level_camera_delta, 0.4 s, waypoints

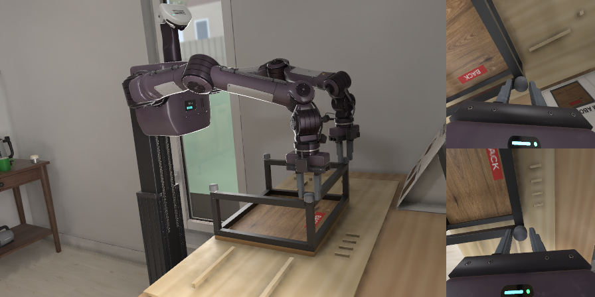R 209 369 1007, 0 100 0, 82 0 -58, 36. L 423 369 1367, 0 100 0, 88 0 48, 36. Base. Camera 564, -2 21 98, 100 9 0

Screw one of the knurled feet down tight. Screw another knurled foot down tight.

R500500500500501500489 L499500500500500500489 B500500500
